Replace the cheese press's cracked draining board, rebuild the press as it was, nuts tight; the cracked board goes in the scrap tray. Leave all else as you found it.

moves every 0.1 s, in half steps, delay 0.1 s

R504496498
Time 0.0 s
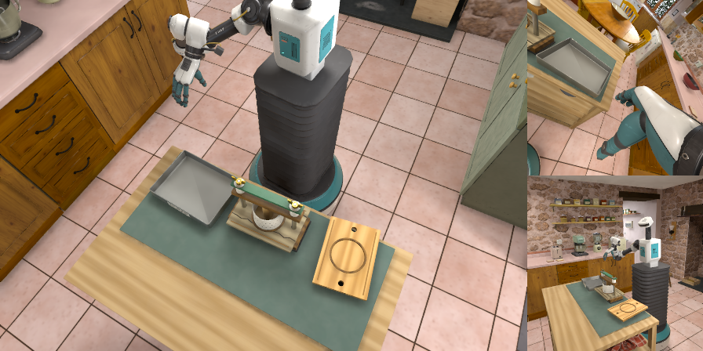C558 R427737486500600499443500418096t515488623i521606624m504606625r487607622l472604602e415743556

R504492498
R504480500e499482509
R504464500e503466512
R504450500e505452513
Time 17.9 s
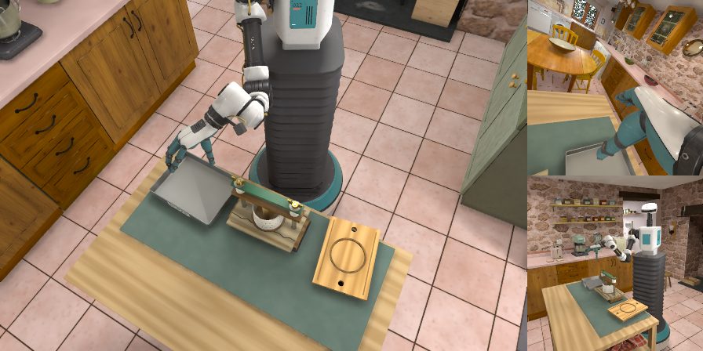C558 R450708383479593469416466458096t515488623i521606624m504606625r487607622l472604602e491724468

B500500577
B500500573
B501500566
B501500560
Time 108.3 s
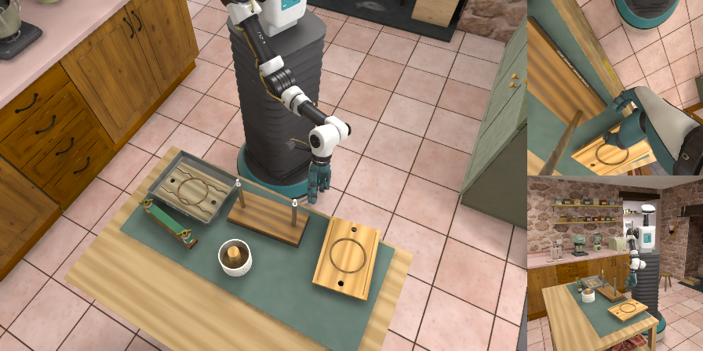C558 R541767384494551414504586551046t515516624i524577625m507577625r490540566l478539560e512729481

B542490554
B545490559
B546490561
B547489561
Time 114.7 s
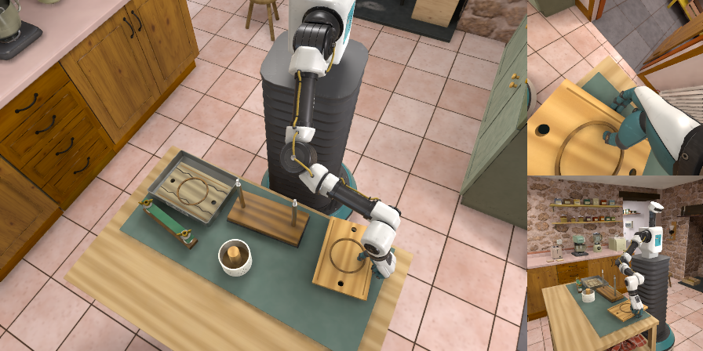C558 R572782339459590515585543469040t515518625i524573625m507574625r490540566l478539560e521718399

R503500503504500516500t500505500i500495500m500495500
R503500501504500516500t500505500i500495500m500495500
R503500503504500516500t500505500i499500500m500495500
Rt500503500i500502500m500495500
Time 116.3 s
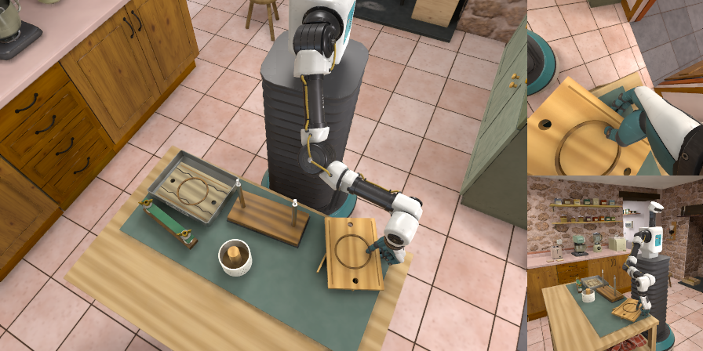C558 R579783350445583494583556508026t516525624i523567625m506566625r491540558l479540553e531727406

R499498556502450499500t499515496r499501499l500501499
R492498555502448499500
R485498554502448499500
R477498550503448497500t497514497r500501499l500501499
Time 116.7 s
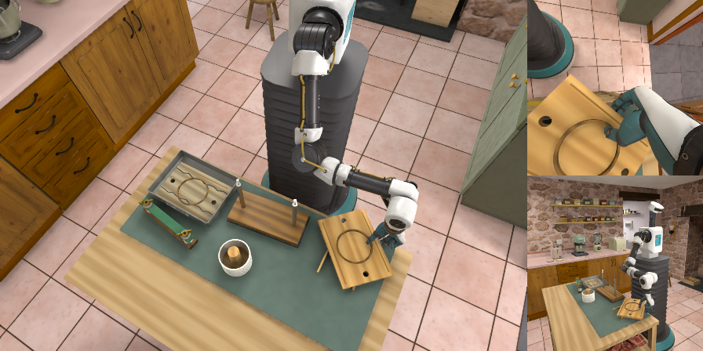C558 R579783359450583476575556535026t517525624i523567625m506566625r490541557l478541552e523729409

R470498547503450497500
R463498541502450499500
R461498536502452499500
R460498529502454499500
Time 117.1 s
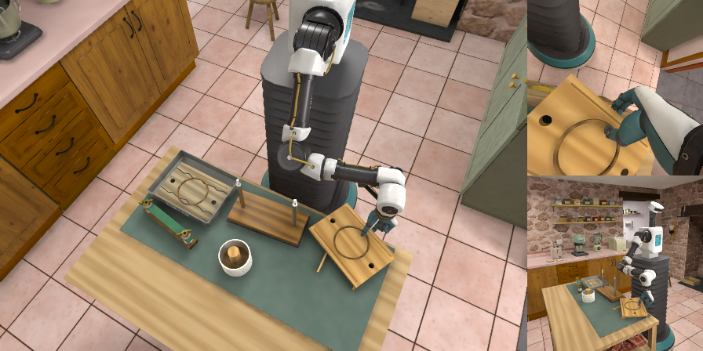C558 R572783368462583459557556561026t517526624i523567625m506566625r490542556l478542551e510726409

R470498521504464498500
R483498511
R497498503t496514496i499491498r500501500
hold
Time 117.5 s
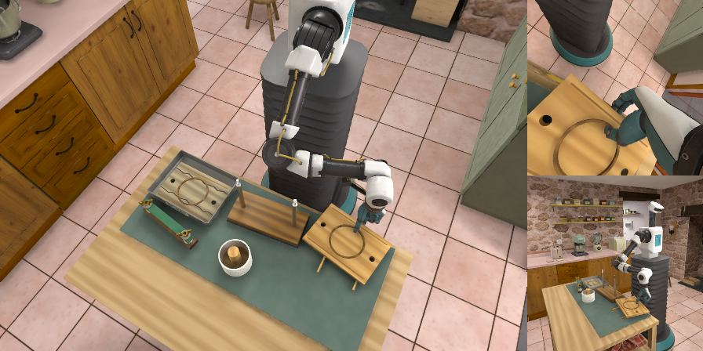C558 R568783371469583454546555569026t516526624i523567625m506566625r490542556l478542551e503720406

hold
hold
hold
R504500500
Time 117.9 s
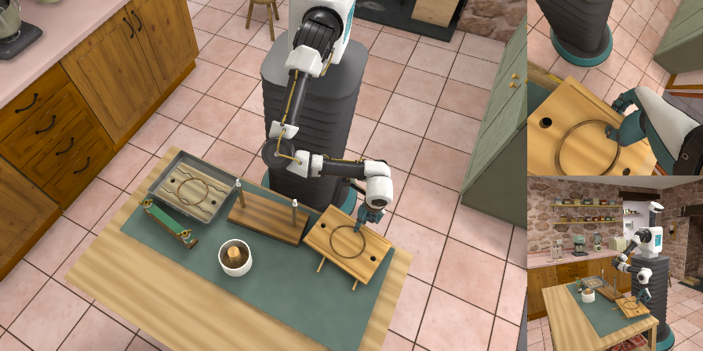C558 R568783370469583454547555569026t515526624i523567625m506566625r490543556l478542551e503721406

hold
hold
hold
R505500502487502510500t498510497i500493498m500496498
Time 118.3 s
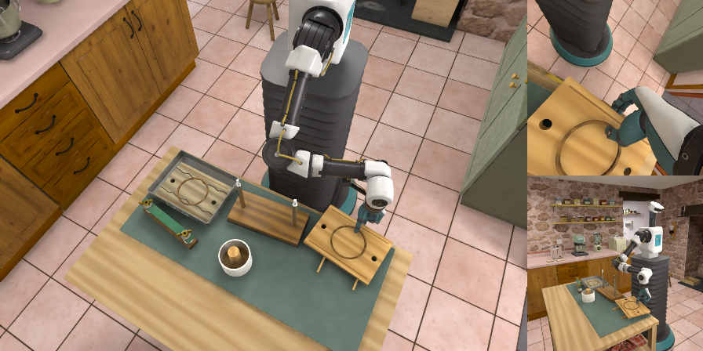C558 R568783370469583454547555569026t514525624i523567625m506566625r490543556l478542551e504721407

R509502505473504520500t500503499i500498499m500498499
R511500511464508528500t501499500i500501500m500501500
R511498511462508529500m500502501
R509498511461506531500
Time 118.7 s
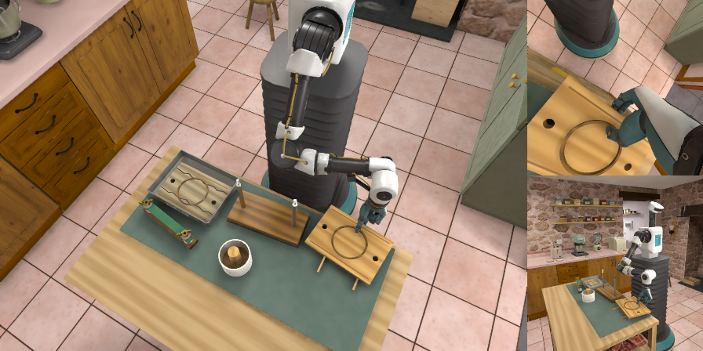C558 R569783370455566440540575553026t515526624i523567625m506566625r490543556l478542551e516738422

R506500508459502532500
R503500507457500533500
R502500506457498533500
R501500502462498529500
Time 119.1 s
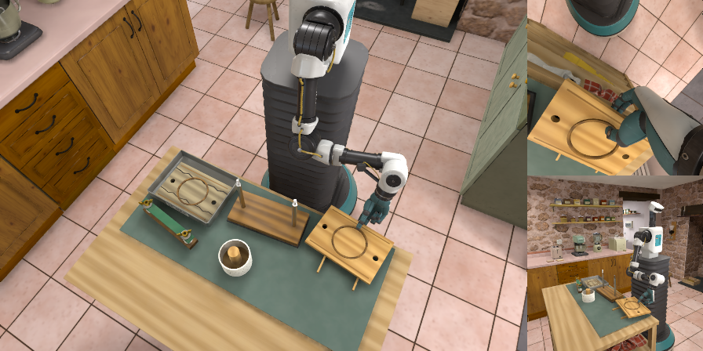C558 R569782371444538426523593530027t515525624i523568625m506567625r490543556l478542551e530747439

R499502498469498524500
R497500499480500515500
hold
hold
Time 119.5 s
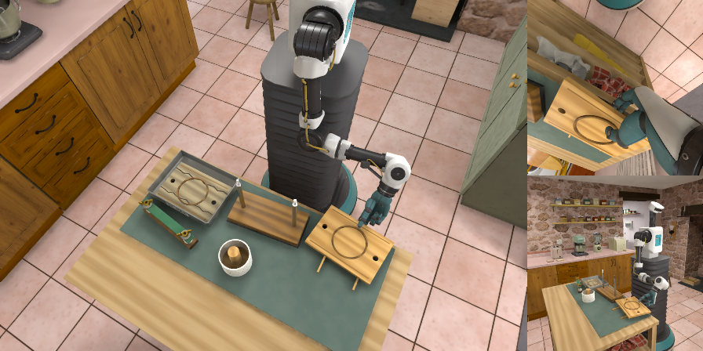C558 R570782371441521422512598517027t515525624i523568625m506567625r490543556l478542551e534749444

hold
R499498498497500503500t500510501i500489500m500490500r500497510l501497509
R499498498494502507500
R499498498493502505500t500510500i500494500m500495500
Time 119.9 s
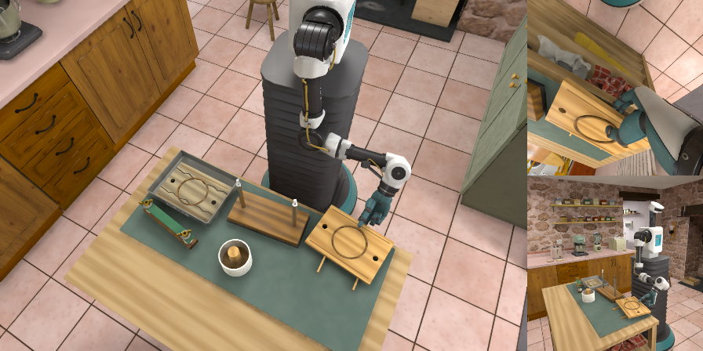C558 R569782370440517422510598514012t515533625i524560626m506560626r490540565l479539559e535749445

Rt501501499i500499499m500500499l500500501
Rt502513494i499494497m500495496r500501498l500500498
R502496504t503525488i497486494m499488493r500500497
Rt504529485i497484493m499485492r500500497l501500497
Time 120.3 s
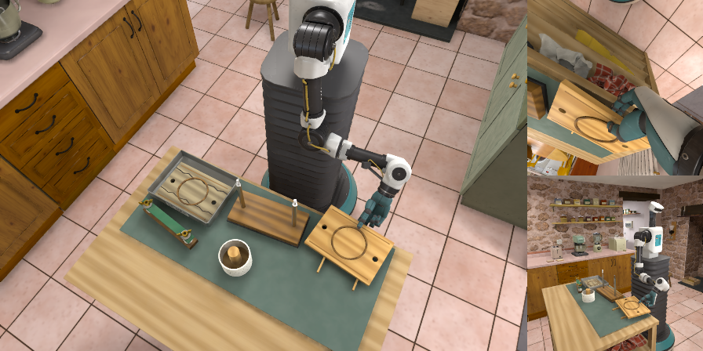C558 R569782370440517422510599513006t515538622i523560625m506560624r490540564l479539558e535749445

R503496503t503526486i497484493r500500497
Rt504527486i497481492m499483491r500500497l501501498
Rm499483492r500500497l500500498
Rr500500497l500500498
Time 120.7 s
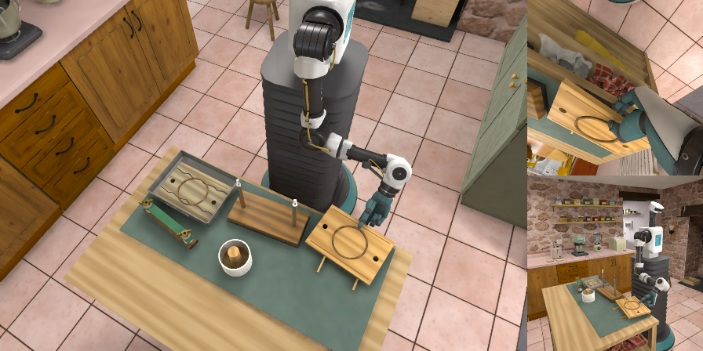C558 R570782370440517422510599513006t515539622i522559625m506560624r490540561l479540555e535749445

hold
Rr500501497l500501498
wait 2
R499496503r499501499l500501499
R497494503
hold
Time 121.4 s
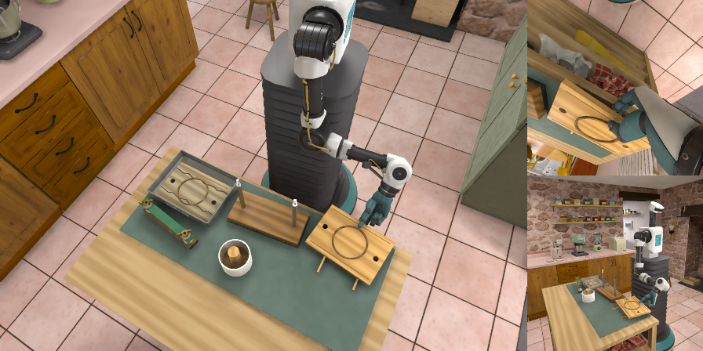C558 R570782371440517422510599514006t515539622i522559625m506559624r490541557l478541552e535749445

R499496503t504527487r500502499l500501499
hold
hold
R501492502490500508500
R501486502482500514500
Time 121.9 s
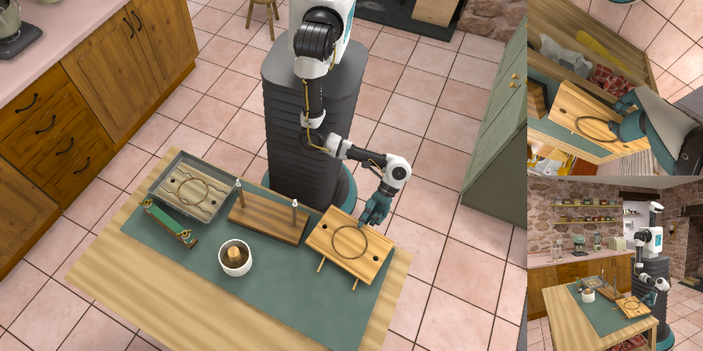C558 R569782371440516422509599513006t515538622i522559625m506559624r490543556l478542551e535749446

R502484504475500519500
R502482504475500519500t503529486i499483493
R501478502473500520500
R501472502473498520500t504531484i498485494m499486493
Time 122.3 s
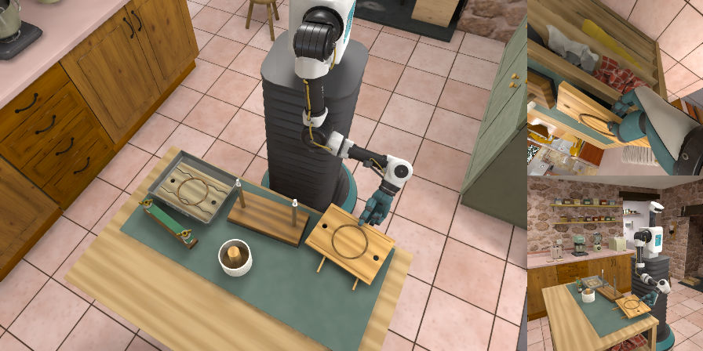C558 R569778371439494421496600496006t515535624i524556624m506557623r490543556l478542551e538749449

R499470503472498522500t504533483i497487495m499487494
R499472503473500520500
R501480502482500514500
hold
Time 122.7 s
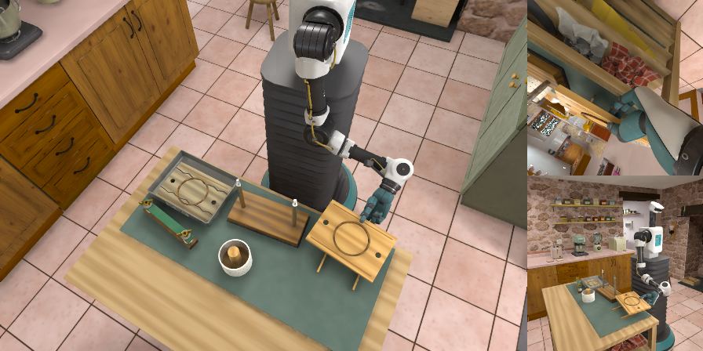C558 R569773371441476423485597481006t515535624i524556624m506557623r490543556l478542551e540750450

hold
hold
R491474495499494498500
R484448487500484496500
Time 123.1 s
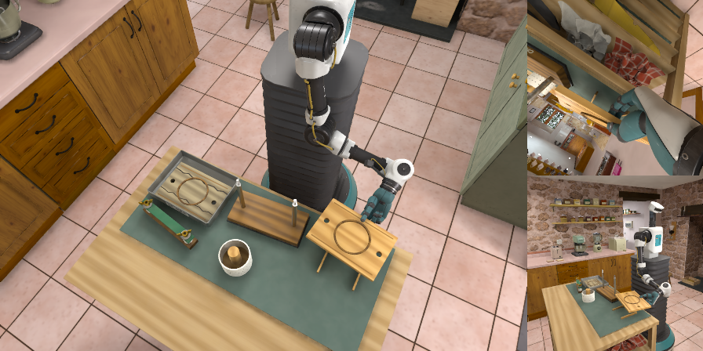C558 R569772370442474423484597480007t515535624i524556624m506557623r490543556l478542551e539750450

R476416484500472494500
R475396486500464494500
R479382496498458494500t504533483i497488495m499488495
R483378507497456497500
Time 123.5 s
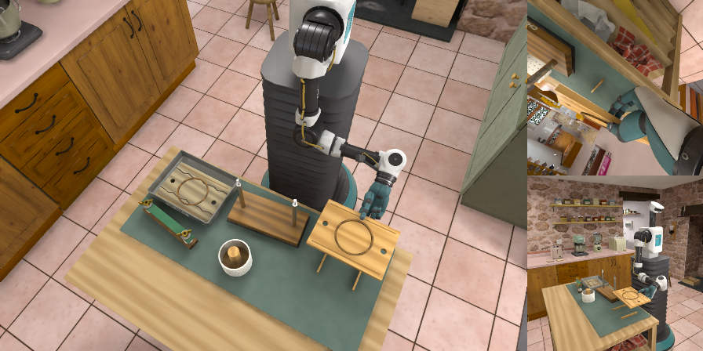C558 R566757367457478413493597479007t515535624i524556624m506557623r490543556l478542551e523749449

R491376519493454499500
R494380526493456499500
R498404527493464499500
R499430524494474500500
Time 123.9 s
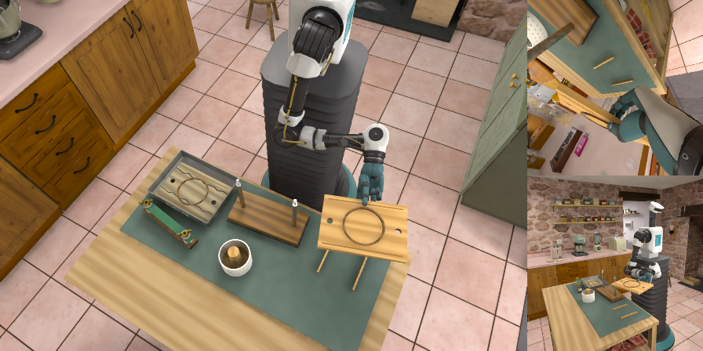C558 R565734370485477404502597476007t515535624i522557624m506557623r490543556l478542551e507746447

R502462514
hold
R503494501
hold
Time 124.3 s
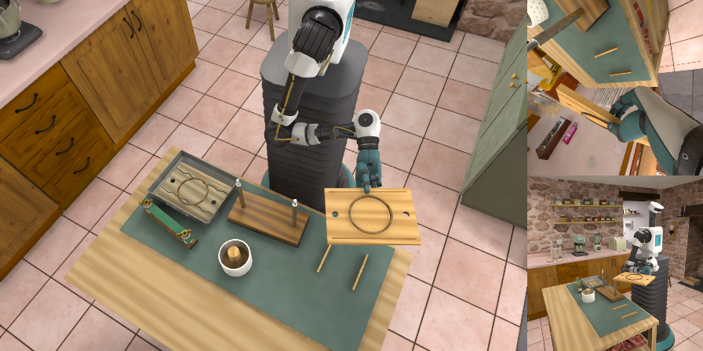C558 R565728372493475403503597475006t515535624i522557624m506557623r490543556l478542551e505746447

hold
hold
hold
R503496503t504534482
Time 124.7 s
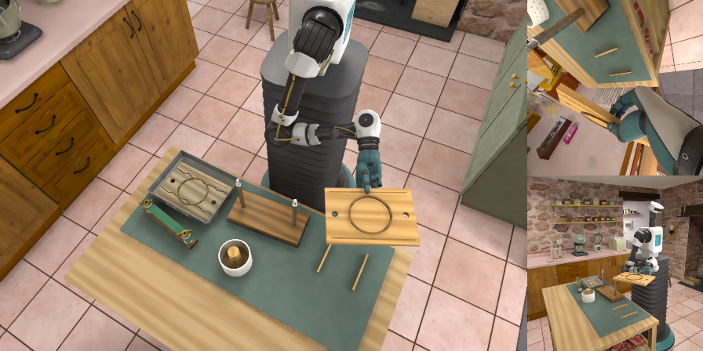C558 R565728372492475403503597475006t515535624i522557624m506557623r490543556l478542551e505746447

hold
hold
hold
B498501496
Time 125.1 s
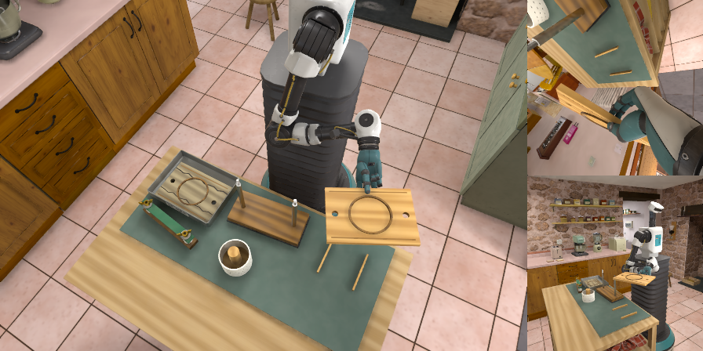C558 R565728372492475403503597475006t514535623i522557624m506557623r490543556l478542551e506746448

B491504484
R502496504 B483508467
B475511451
B468515439
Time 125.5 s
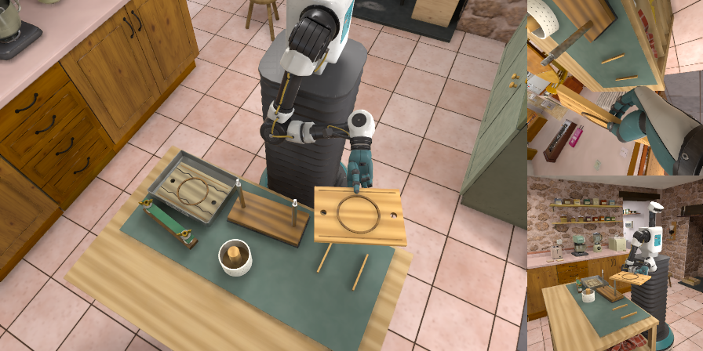C558 R545728377482475405500597475006t514535623i522557624m506557623r490543556l478542551e496746457

B465516434
B464517432
B467515437
B472513447
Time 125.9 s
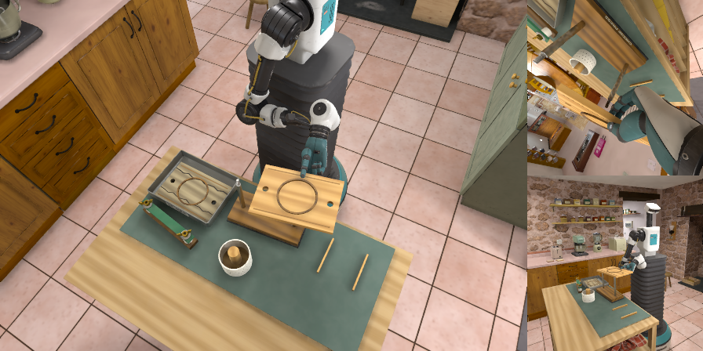C558 R508728394464475410496597475006t514536623i522557624m506557624r490543556l478542551e477746480

B480510461
R508500492498500501500 B488506477
R507498495
hold
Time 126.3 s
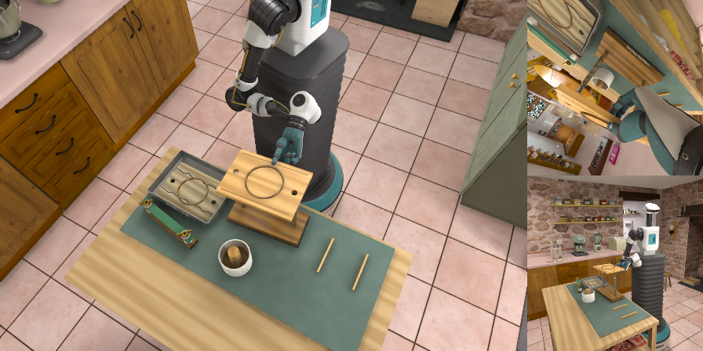C558 R499728399459475412494597475006t514536623i522557624m506557624r490543556l478542551e470746490

hold
hold
hold
hold
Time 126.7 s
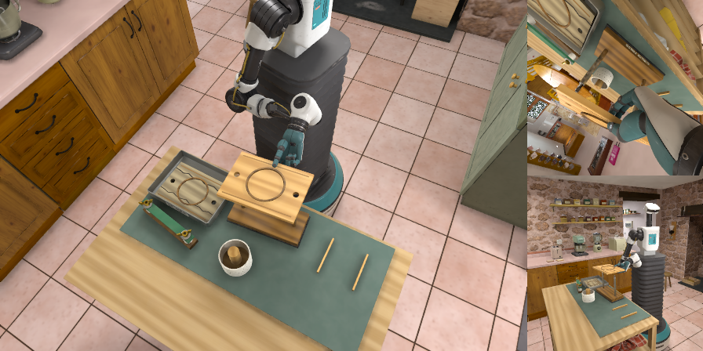C558 R499728398459475412494597475006t514536623i522557624m506557624r490543556l478542551e470746490

hold
hold
hold
R501496497
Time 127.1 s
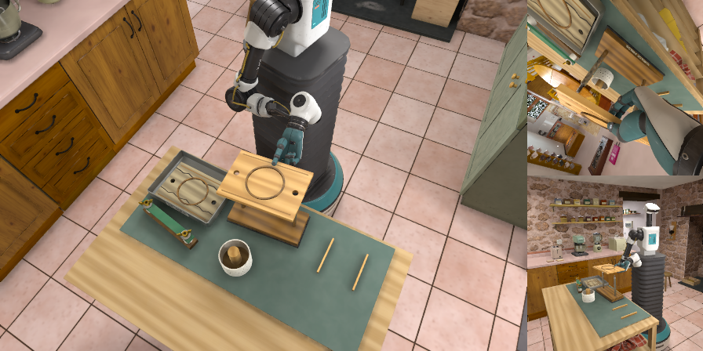C558 R499728398459475412494597475006t514536623i522557624m506557624r490543556l478542551e470746490

R501498497
R502504499498498501500i499488495m499489495
R503510501
R501508502
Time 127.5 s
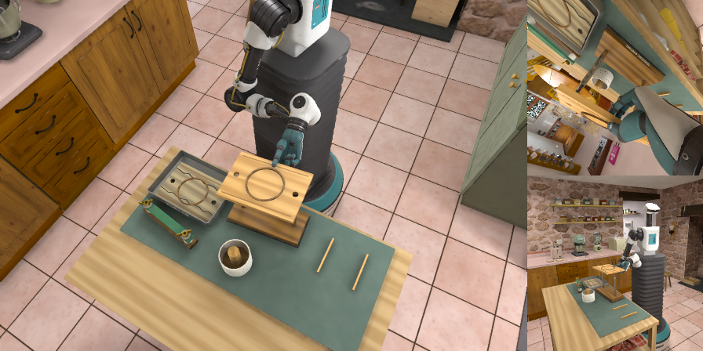C558 R499730398460475412495597475006t514536623i524557624m505558623r490543556l478542551e469745490

hold
hold
hold
R504504500501500502500
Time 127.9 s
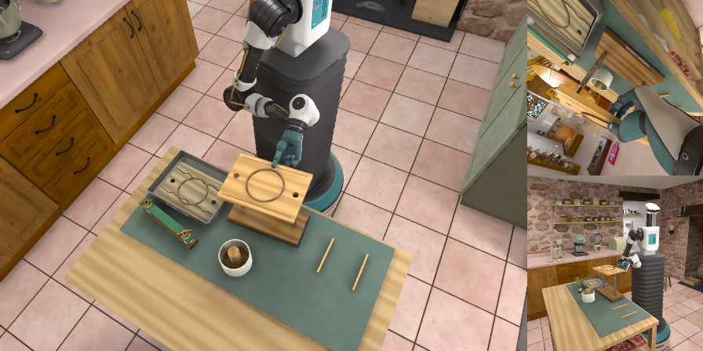C558 R499730398460475412495597475007t514536623i524557624m505558624r490543556l478542551e468745490

R504512500503500503500
R503518503503500503500
R503518503503500501500
R503520503501500502500
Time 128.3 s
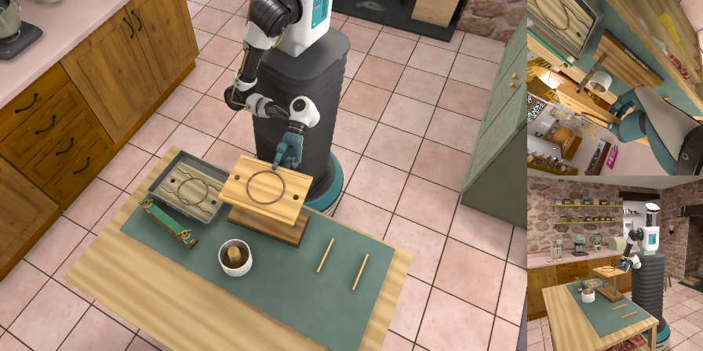C558 R499734398460477411494597478007t514536623i524557624m505558624r490543556l478542551e469745492

R503520501
R503520501t505534481m501489496
R503516501
hold
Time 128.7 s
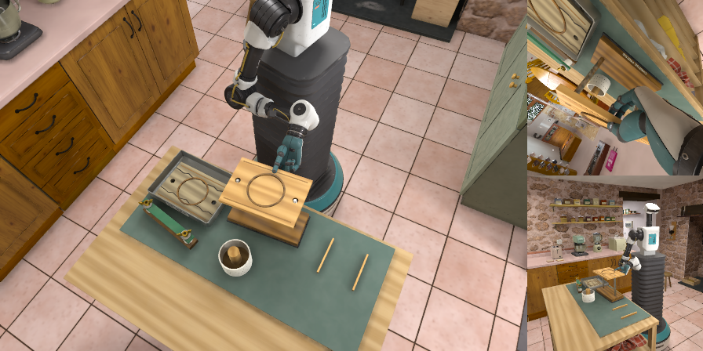C558 R499738398460477411493597478006t515536623i524557624m507558624r490543556l478542551e469746494

R503500501m499487495
hold
hold
R503504501498498496500
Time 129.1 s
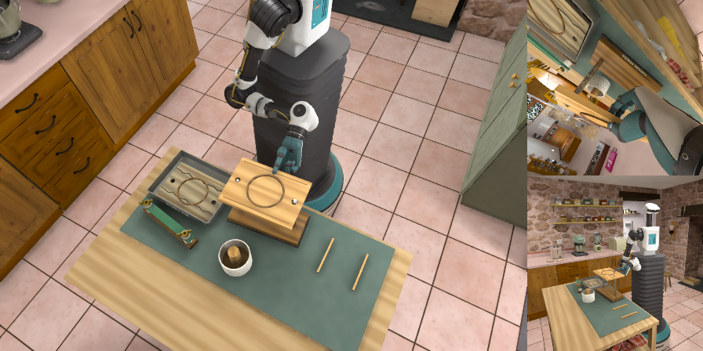C558 R499739398460477411493597478006t515536623i524557624m507558624r490543556l478542551e469746494

R501512502499494492500
R501516502499496492500
R501514502498498496500
R503508501
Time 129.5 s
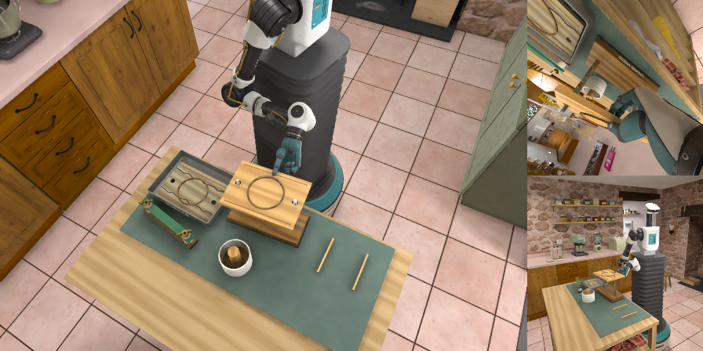C558 R499742398461479410499598478006t515536623i524557624m507559624r490543556l478542551e466744495

hold
hold
R503516501
R503536501
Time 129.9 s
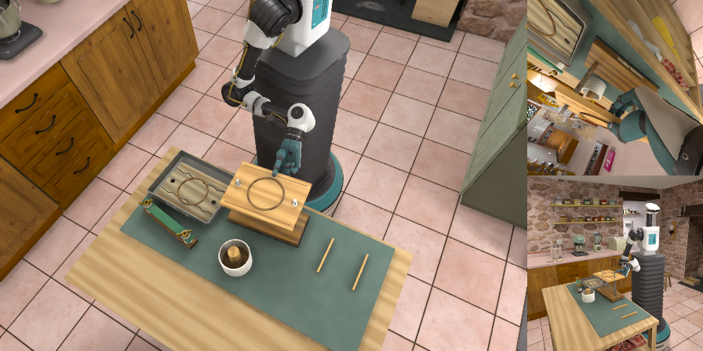C558 R499744398461479410499598478006t515537623i524557624m507559624r490543556l478542551e466744496

R503554501t505533483i497488496
R503558501
R503562501
R503560501501498502500
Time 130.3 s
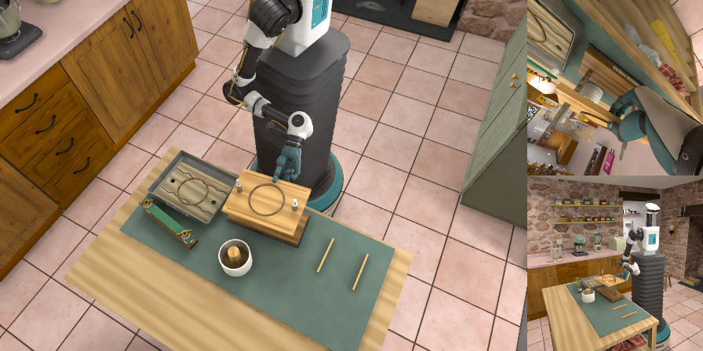C558 R499757398461479410498598478007t515537623i523558625m507559625r490543556l478542551e467745499

R503560501t505530484m498488495
R503558501i498488495
R503552501t504529485m499489495
R503544501
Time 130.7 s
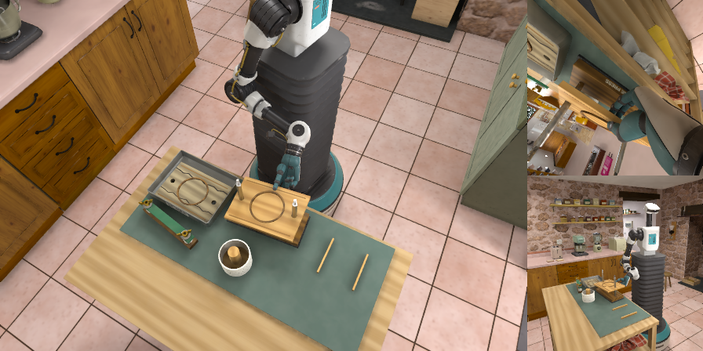C558 R499769398462480410498598479007t515537623i523558625m505559624r490543556l478542551e469746501

R503536501500500500500t504531483i498486495m500488495
R502528499506500498500t505533482m500487495
R502520499517500493500
R502510499528500489500m500487494
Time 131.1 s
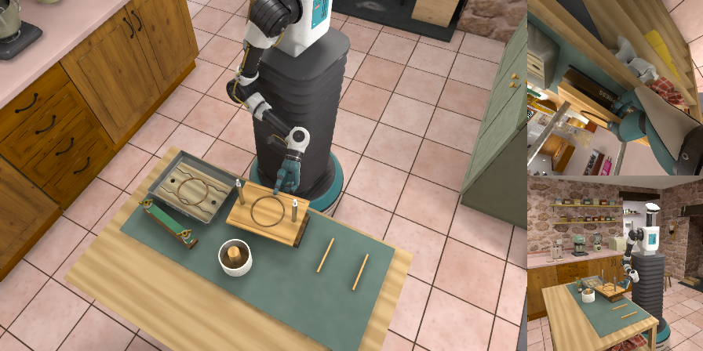C558 R499775398461488409501599487006t516537623i524558625m506559625r490543556l478542551e470746501

R503504501535500486500t504532483
R503500501537500485500
R503500501536500483500t504530484i497488495
R504498500533500484500
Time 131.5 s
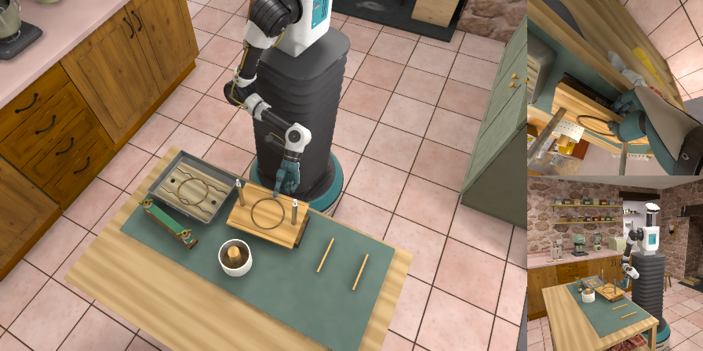C558 R499777398461515409512599511006t515539622i524559625m507561626r490543556l478542551e467745496

R503498503520500492500t504527486i497486495m498485493
R503498503t504528485i497484493m498483491
hold
Rt505528485i497482493m499481491
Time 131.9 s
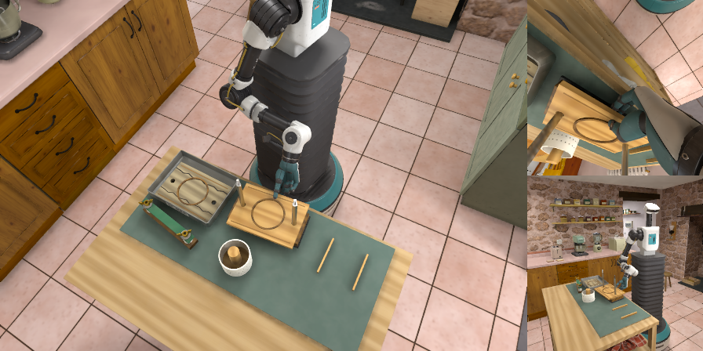C558 R499778398462522410514597517005t515540622i524560625m506561626r490543556l478542551e465744492

hold
R503496503504500498500t502515494i498491497m499490496
R503496501507500497500t499500500i499500500m499500500
R501496502511500495500t500498500i499502500m500502500
R500496500511502495500t500496500i500504499m500504499
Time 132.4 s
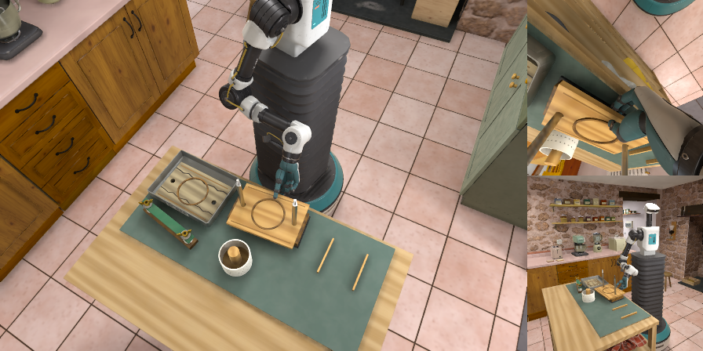C558 R499778398462525411516597521008t515539622i524562626m506563627r490543556l478542551e463743490

R500496500511502495500t500489501i500508499m500508499r500499502l500499501
R499496498511500495500t500488502i500509500m500507499r500496504l501498505
R502496504509500496500i500504500m500503499r500499505l500499503
R505498511t500495501r500499503l501498505
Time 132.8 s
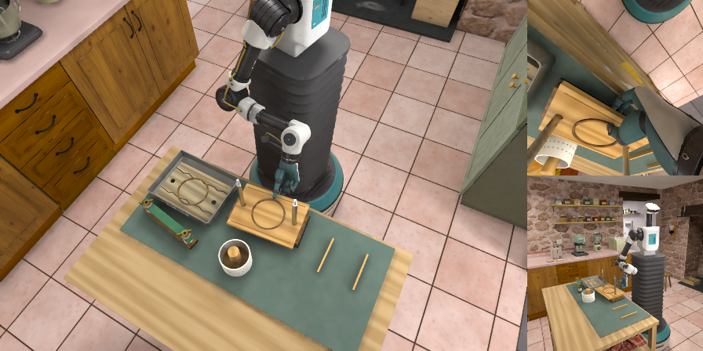C558 R499778398463533413519594528027t515528623i524570625m506571626r490541559l478541554e460741486

R511498521m500499500r500501504l500500503
R518496534
R522492543r500501503l500500502
R522490549r500500502
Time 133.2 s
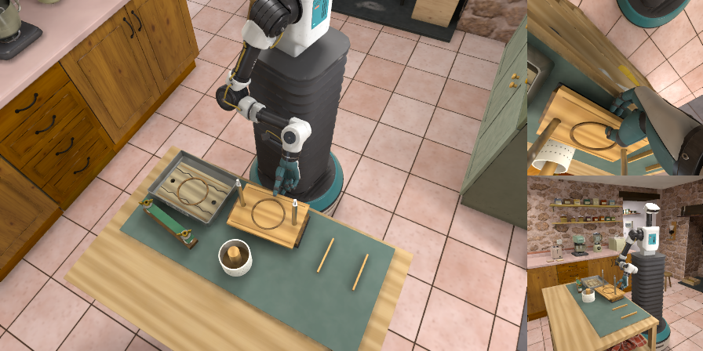C558 R501778403463534414519594529029t515525624i524570625m506570625r490541563l478540557e464743492

R518490538
R510492520r500499501l501500501
Rr500499501
R502498499l500499501
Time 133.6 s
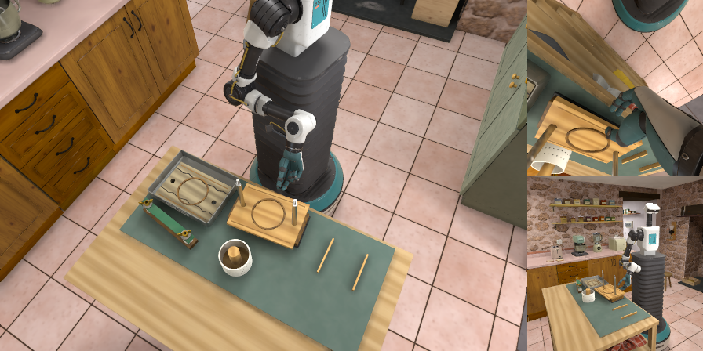C558 R503776409463534414519594529029t515525624i524570625m506570625r490541565l479540559e468745498

hold
hold
hold
R495496515497510493500l501500500
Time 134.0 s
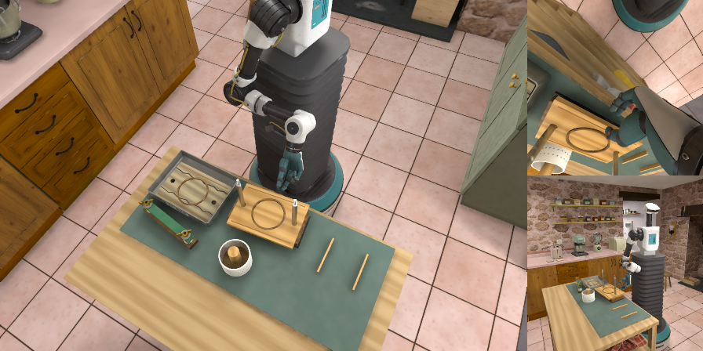C558 R503776409463534414519594529029t515525624i524570625m506570625r490540566l478539560e468745498

R489494531495520483500
R479492548493530473500
R475490556493536466500
R475486560492540464500
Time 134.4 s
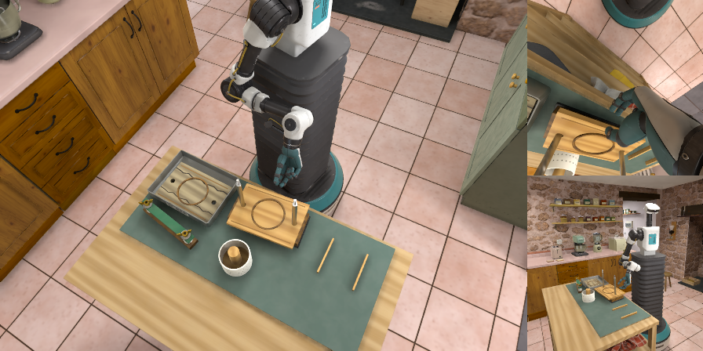C558 R500776416455537418535591522029t515525624i524570625m506570625r490540566l479539560e461742504

R477484559493540466500
R482486551494536470500
R488488539496528476500
R497492523498516486500
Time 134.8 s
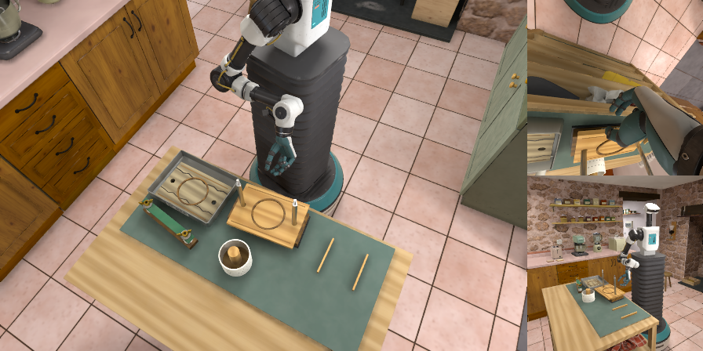C558 R494773428444545430560580504029t515525624i524570625m506570625r490540566l479539560e453736511

hold
hold
hold
hold
